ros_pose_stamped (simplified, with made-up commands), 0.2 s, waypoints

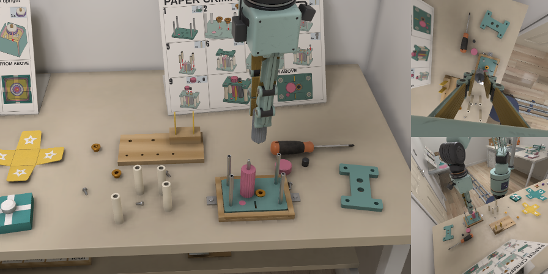R 558 -657 213, 2 0 -100, -99 -13 -2, 27. Base. Camera -322 -510 869, 77 -3 -63, -5 -100 0
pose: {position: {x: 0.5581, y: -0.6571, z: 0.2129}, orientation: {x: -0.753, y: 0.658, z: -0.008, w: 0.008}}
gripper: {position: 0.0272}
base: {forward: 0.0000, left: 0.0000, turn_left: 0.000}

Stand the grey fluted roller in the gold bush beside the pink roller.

pose: {position: {x: 0.5239, y: -0.6673, z: 0.1959}, orientation: {x: -0.753, y: 0.658, z: 0.000, w: 0.002}}
gripper: {position: 0.0177}
base: {forward: -0.0002, left: 0.0001, turn_left: 0.000}
